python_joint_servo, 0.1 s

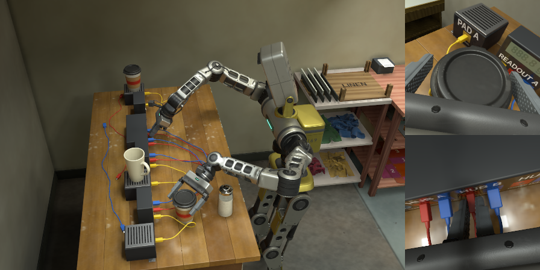R joints 115 24 -114 76 -93 61 57, 639 -139 1142, 57 -2 -82, -4 -100 0, 10. L joints 124 58 -120 106 -136 77 89, 571 390 1200, 73 50 -46, 57 -82 0, 110. Torso joints 474. Base. Camera 697 1521 2411, -14 -78 -61, -98 18 0
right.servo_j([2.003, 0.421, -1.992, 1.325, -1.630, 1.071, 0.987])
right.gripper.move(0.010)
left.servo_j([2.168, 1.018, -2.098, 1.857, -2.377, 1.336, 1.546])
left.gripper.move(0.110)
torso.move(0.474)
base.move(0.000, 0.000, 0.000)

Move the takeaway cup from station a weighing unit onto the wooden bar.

right.servo_j([1.997, 0.417, -1.993, 1.312, -1.639, 1.058, 0.985])
right.gripper.move(0.000)
left.servo_j([2.163, 1.012, -2.098, 1.847, -2.376, 1.332, 1.546])
